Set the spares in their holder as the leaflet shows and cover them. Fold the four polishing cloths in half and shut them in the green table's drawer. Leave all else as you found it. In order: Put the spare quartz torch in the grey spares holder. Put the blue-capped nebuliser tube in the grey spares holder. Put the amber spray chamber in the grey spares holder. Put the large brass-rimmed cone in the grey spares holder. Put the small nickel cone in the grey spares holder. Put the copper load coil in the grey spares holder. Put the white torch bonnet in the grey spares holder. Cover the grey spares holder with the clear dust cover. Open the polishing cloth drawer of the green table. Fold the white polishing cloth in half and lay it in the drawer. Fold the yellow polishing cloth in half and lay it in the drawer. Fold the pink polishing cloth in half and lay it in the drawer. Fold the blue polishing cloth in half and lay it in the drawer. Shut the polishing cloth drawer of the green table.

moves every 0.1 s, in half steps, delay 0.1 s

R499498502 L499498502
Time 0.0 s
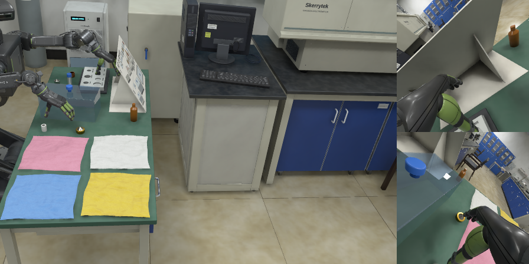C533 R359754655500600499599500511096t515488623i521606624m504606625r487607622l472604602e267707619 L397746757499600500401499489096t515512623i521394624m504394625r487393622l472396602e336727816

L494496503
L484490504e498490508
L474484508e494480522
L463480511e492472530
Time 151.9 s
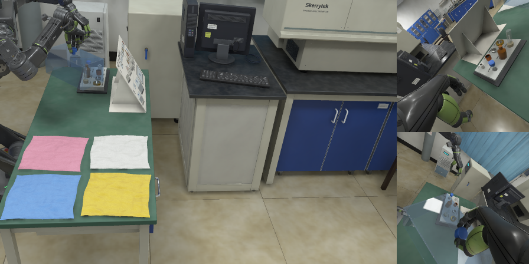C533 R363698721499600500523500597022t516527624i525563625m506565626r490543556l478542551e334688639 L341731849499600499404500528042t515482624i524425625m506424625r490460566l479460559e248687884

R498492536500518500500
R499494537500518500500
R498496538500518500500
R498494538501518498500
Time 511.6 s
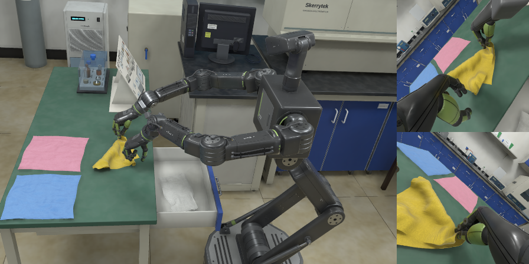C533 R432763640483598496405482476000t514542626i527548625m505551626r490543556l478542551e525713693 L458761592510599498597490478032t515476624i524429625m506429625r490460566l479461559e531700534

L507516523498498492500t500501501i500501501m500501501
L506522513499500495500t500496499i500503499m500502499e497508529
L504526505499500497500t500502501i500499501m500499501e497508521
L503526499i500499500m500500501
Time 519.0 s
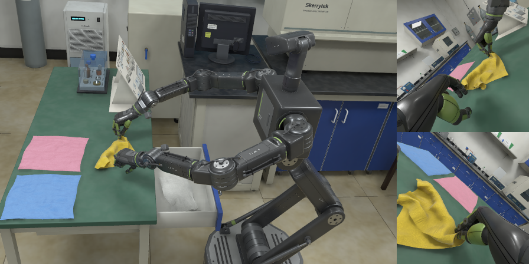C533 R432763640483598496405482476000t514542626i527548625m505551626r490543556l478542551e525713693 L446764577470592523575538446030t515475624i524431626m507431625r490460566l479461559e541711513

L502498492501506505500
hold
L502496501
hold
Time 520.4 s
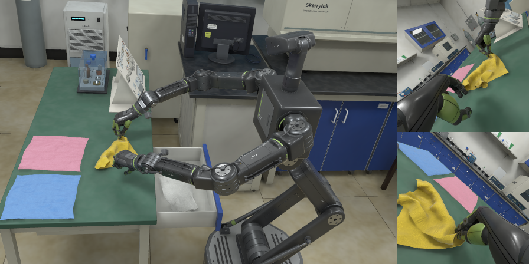C533 R432763640483598496405482476000t514542626i527548625m505551626r490543556l478542551e525713693 L445764575468591526571541443030t515475624i524431626m507431625r490460566l479461559e542715513

R508494507t503526489i493490495m500489493r500499502l501499501 L507494495499494497500
R512490507t502503497i497504499m501504497r500499504l501497503 L508490493499490495500
R518488506501500498500t502500499i499504501m501502499r500497507l500499505 L511488490497488494500e493454492
R522486506500500496500t502484499i500514500m501513499r500498507l500499504 L514486487495486493500
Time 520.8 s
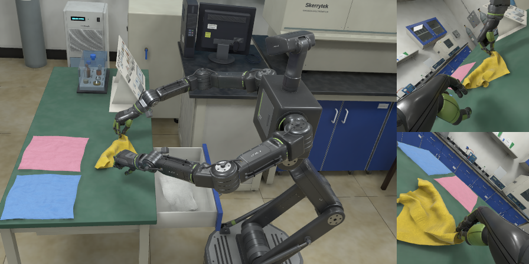C533 R434763641484599496404483476000t514543624i524554626m506554625r490542559l479540553e526712695 L446763574469592523575539447030t515475624i524431626m507431625r490460566l479461559e542711511

R525482505500500496500t501489500i499506499m501506500r500499505 L515486486496482491500
R523478504502498497500t500484499i499514499m500513500l500500502 L518486485497482489500
R520478505502496497500t499495500i500504499m500504500r500500502l500500502 L516484484496482491500
R521476503500496496500t499495500i500505500m500506500 L514484485494480490500
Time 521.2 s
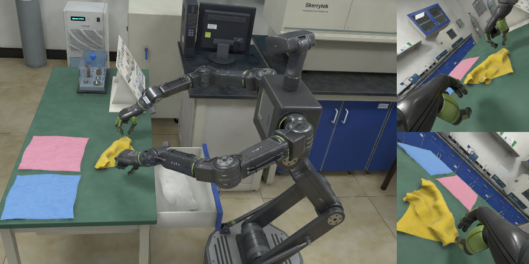C533 R439759642487599497404486475023t515528624i524566625m507565625r490540565l478540557e527710699 L449760570473595517584532455030t515475624i524431626m507431625r490460566l479461559e542704508

R521476503500498496500i500502500 L514486485494480490500
R520476502500496496500t500498500l501500501 L512484484496482491500e500482496
R518476501502496497500 L513486482496482491500
R516476500502496497500 L514488485496484491500
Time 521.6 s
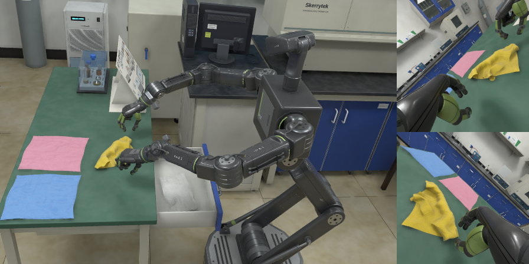C533 R443754643490599497405489472028t515525624i524569625m507569625r490540566l479540559e529708702 L452757567478597510591524467030t515475624i524431626m507431625r490460566l479461559e543701506

R513478501500496496500l500499501 L512488488495486493500
R512484500 L510490492497490494500
R507488500501498498500 L506492494498494496500
R504492500
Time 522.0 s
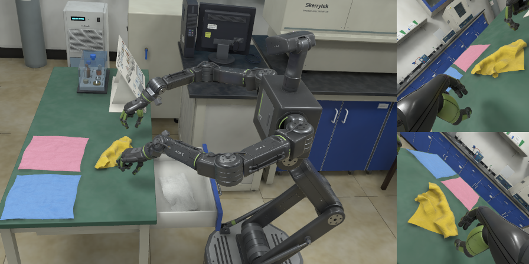C533 R445751643492600497405492470029t515525624i524569625m507569625r490540566l479539560e529706703 L454756564482598505595518475030t515475624i524431626m507431625r490460566l479461559e543699506

hold
L504498500500500500500
hold
L503498499
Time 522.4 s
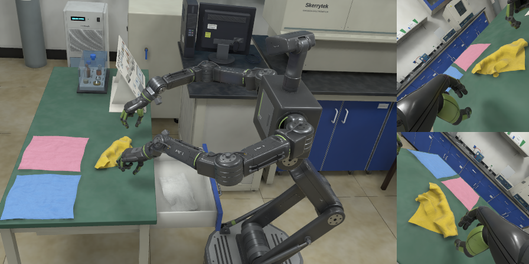C533 R445750643493600498405492469029t515525624i524569625m507569625r490540566l479539560e529706703 L454755564483598504595518476030t515475624i524431626m507431625r490460566l479461559e543699506

hold
hold
hold
L501500498
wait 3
B503500500
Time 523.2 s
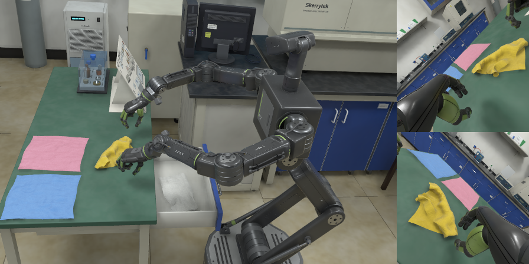C533 R445750644493600498405492469029t515525624i524569625m507569625r490540566l479539560e529706703 L454756564483598504595518476030t515475624i524431626m507431625r490460566l479461559e543699506

B512500500
B524500500
R495504497500500500500 B534499500
B542499500
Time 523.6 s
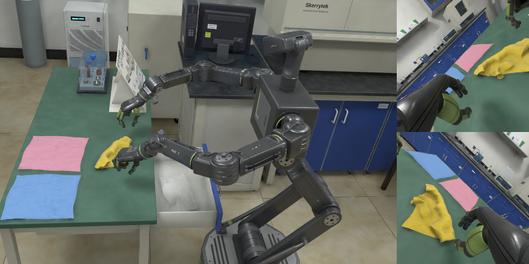C533 R439750643492600498405492469029t515525624i524569625m507569625r490540566l479539560e524706703 L448755563482598504595518476030t515475624i524431626m507431625r490460566l479461559e538699506

B546499500
B546500499
B541500499
B533499500
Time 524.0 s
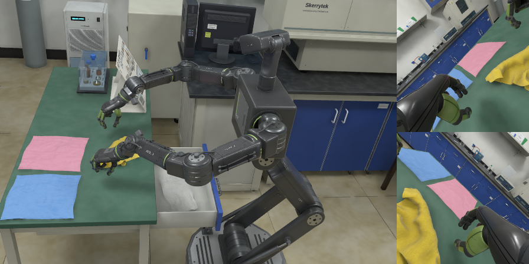C533 R418751641493600498405492470029t515525624i524569625m507569625r490540566l479539560e505706701 L427756561483598504595517476030t515475624i524431626m507431625r490460566l479461559e518699504

B522499500
B510500500
hold
hold
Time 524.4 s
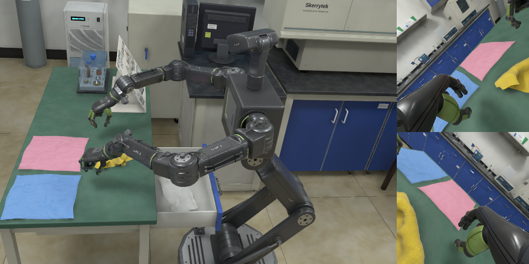C533 R410751640492600498405492470029t515525624i524569625m507569625r490540566l479539560e495706700 L419756560483598505595517476030t515475624i524431626m507431625r490460566l479461559e508699502

hold
hold
hold
hold
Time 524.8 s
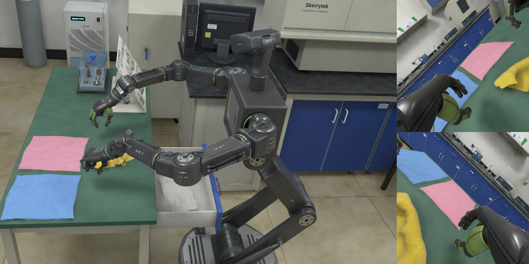C533 R411750640492600498405492469029t515525624i524569625m507569625r490540566l479539560e495706700 L420756560483598504595518476030t515475624i524431626m507431625r490460566l479461559e508699502

hold
R504494500
hold
R503498499
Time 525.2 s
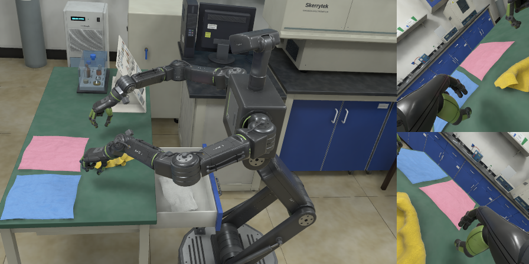C533 R411750640492600498405492469029t515525624i524569625m507569625r490540566l479539560e495706700 L420756560483598504595518476030t515475624i524431626m507431625r490460566l479461559e508699502

L505498503501500503500
L510498506501502505500
L516500509504504509500
L520500514505504512500
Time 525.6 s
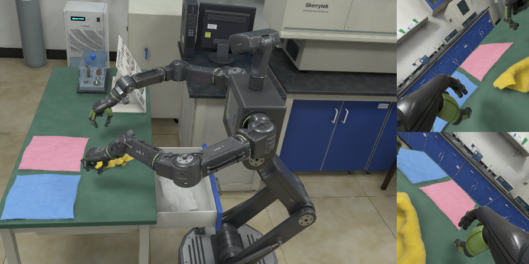C533 R411751640492600498405492469029t515525624i524569625m507569625r490540566l479539560e495706700 L420756561480598505595521475030t515475624i524431626m507431625r490460566l479461559e509699501

L527500518505504515500
L528500523507506520500
L528502523508506521500
L527504525507508520500
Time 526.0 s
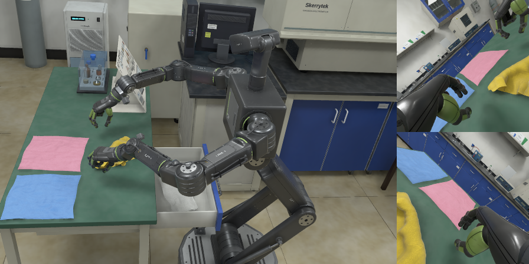C533 R411751640492600498405492470029t515525624i524569625m507569625r490540566l479539560e495706700 L425756566468594511590534472030t515475624i524431626m507431625r490460566l479461559e513705498

L525504524507508520500
L524504526508506521500
L523506528508506521500
L522510526508506521500
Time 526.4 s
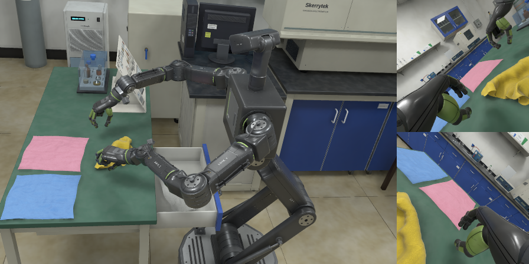C533 R411751640492600498405492469029t515525624i524569625m507569625r490540566l479539560e495706700 L430757572455587518582549470030t515475624i524431626m507431625r490460566l479461559e518715496

L517512526507506520500e520550509
L514514527505506519500e518548513
L510516527504506516500
L505520526505504512500
